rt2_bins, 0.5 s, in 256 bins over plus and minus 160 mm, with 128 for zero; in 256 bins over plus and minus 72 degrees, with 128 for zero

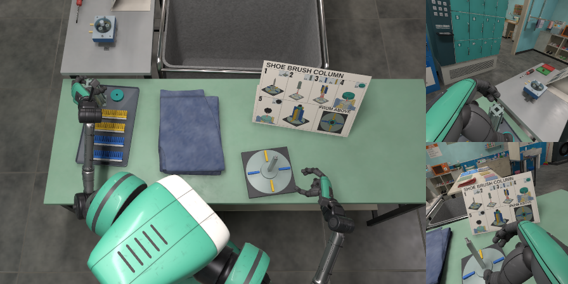R 433 -239 243, 1 75 -66, 100 0 2, 50, tips 15 14 124, 24 79 125, 6 80 125, -10 41 66, -22 39 60. L 357 589 297, 71 12 -69, 12 -99 -5, 68, tips 15 -5 125, 24 -88 126, 6 -89 125, -10 -41 66, -21 -39 59. Base. Camera -36 -137 1531, 32 17 -93, 50 -86 1

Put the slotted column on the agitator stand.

0 129 128 122 127 128 128 122 128 128 128 128 128 128 128 128 128 128 127 128 128 128 128 123 173 50 125 114 167 74 128 128 128 128 128 128 128 128 128 128 128 128 128 128 128 128 128 128
